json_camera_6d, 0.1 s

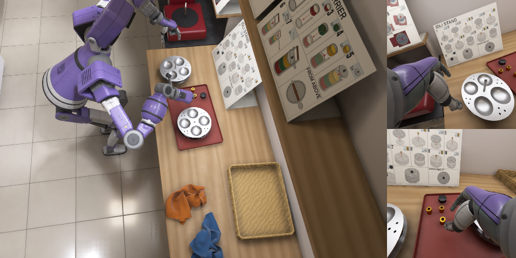R -36 -182 1740, 4 1 100, 97 23 -4, 20, tips 15 22 124, 15 71 125, 6 44 74, -10 40 66. L -125 -503 1756, 2 66 75, -96 22 -18, 52, tips 15 -1 124, 15 -92 125, 6 -44 74, -10 -40 66. Base. Camera 1551, 7 -43 -90
{"right": {"position": [-0.036, -0.182, 1.740], "rotation": [0.234, -0.972, 0.004, 0.972, 0.233, -0.041], "gripper": 0.020, "thumb": [0.015, 0.022, 0.124], "index": [0.015, 0.071, 0.125], "middle": [0.006, 0.044, 0.074], "ring": [-0.010, 0.040, 0.066]}, "left": {"position": [-0.125, -0.503, 1.756], "rotation": [0.285, 0.718, -0.635, -0.958, 0.224, -0.176], "gripper": 0.052, "thumb": [0.015, -0.001, 0.124], "index": [0.015, -0.092, 0.125], "middle": [0.006, -0.044, 0.074], "ring": [-0.010, -0.040, 0.066]}, "base": [0.000, 0.000, 0.000]}

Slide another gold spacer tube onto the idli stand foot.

{"right": {"position": [-0.036, -0.182, 1.748], "rotation": [0.234, -0.972, 0.004, 0.972, 0.233, -0.041], "gripper": 0.017, "thumb": [0.015, 0.024, 0.124], "index": [0.015, 0.069, 0.125], "middle": [0.006, 0.044, 0.075], "ring": [-0.010, 0.040, 0.065]}, "left": {"position": [-0.125, -0.503, 1.756], "rotation": [0.285, 0.718, -0.635, -0.958, 0.224, -0.176], "gripper": 0.052, "thumb": [0.015, -0.001, 0.124], "index": [0.015, -0.092, 0.125], "middle": [0.006, -0.044, 0.074], "ring": [-0.010, -0.040, 0.066]}, "base": [0.000, 0.000, 0.000]}
